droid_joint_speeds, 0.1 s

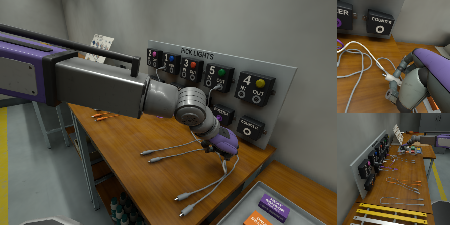R joints 43 80 143 23 -44 -10, 631 -436 46, 19 21 -96, 78 -63 2, 0, tips 17 37 105, 20 57 102, 7 32 69, -8 29 63, -17 31 56. Torso joints 693. Base. Camera 232 -633 390, 61 65 -46, 75 -66 6

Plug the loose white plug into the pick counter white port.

[-0.28, -0.05, 0.009, -1.14, 0.49, 2.00, 1.00, 0.000, 0.000, 0.000, 0.000, 0.000, 0.000, 0.000, 0.000, 0.000, 0.000, 0.000, 0.000, 0.000, 0.000, 0.000, 0.000, 0.000, 0.000, 0.00]
